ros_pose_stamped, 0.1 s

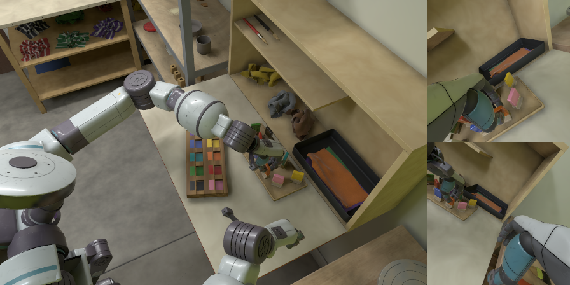R 714 -361 148, 0 0 -100, 100 0 0, 74, tips 21 10 153, 30 105 154, 5 106 155. L 877 -75 60, 1 1 -100, -100 2 -1, 9, tips 22 -46 151, 30 -74 153, 6 -76 154. Base. Camera 418 -595 1088, 26 55 -80, 90 -43 0
right_pose: {position: {x: 0.7137, y: -0.3607, z: 0.1484}, orientation: {x: 0.708, y: 0.707, z: 0.001, w: 0.000}}
right_gripper: {position: 0.0744}
right_thumb: {thumb_x: 0.0208, thumb_y: 0.0105, thumb_z: 0.1531}
right_index: {index_x: 0.0298, index_y: 0.1050, index_z: 0.1545}
right_middle: {middle_x: 0.0054, middle_y: 0.1055, middle_z: 0.1545}
left_pose: {position: {x: 0.8770, y: -0.0751, z: 0.0601}, orientation: {x: -0.699, y: 0.715, z: 0.000, w: 0.005}}
left_gripper: {position: 0.0086}
left_thumb: {thumb_x: 0.0219, thumb_y: -0.0458, thumb_z: 0.1514}
left_index: {index_x: 0.0297, index_y: -0.0739, index_z: 0.1534}
left_middle: {middle_x: 0.0058, middle_y: -0.0758, middle_z: 0.1538}
base: {forward: 0.0000, left: 0.0000, turn_left: 0.000}

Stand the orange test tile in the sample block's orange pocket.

right_thumb: {thumb_x: 0.0209, thumb_y: 0.0101, thumb_z: 0.1531}
right_index: {index_x: 0.0298, index_y: 0.1053, index_z: 0.1545}
right_middle: {middle_x: 0.0055, middle_y: 0.1058, middle_z: 0.1546}
left_pose: {position: {x: 0.8770, y: -0.0750, z: 0.0712}, orientation: {x: -0.699, y: 0.715, z: 0.000, w: 0.004}}
left_gripper: {position: 0.0000}
left_thumb: {thumb_x: 0.0228, thumb_y: -0.0526, thumb_z: 0.1497}
left_index: {index_x: 0.0296, index_y: -0.0693, index_z: 0.1522}
left_middle: {middle_x: 0.0058, middle_y: -0.0743, middle_z: 0.1533}
base: {forward: 0.0000, left: -0.0001, turn_left: 0.000}
